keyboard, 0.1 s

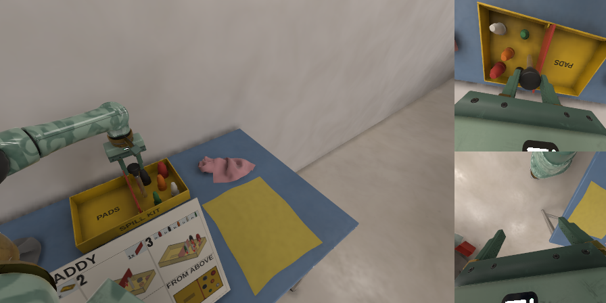R 392 331 38, 0 100 0, -90 0 43, 110. L -326 517 501, -2 100 0, -83 -2 -56, 40. Base. Head 26 41. Camera 683, 0 66 75, 100 0 0

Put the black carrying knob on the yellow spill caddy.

L> f1 x10
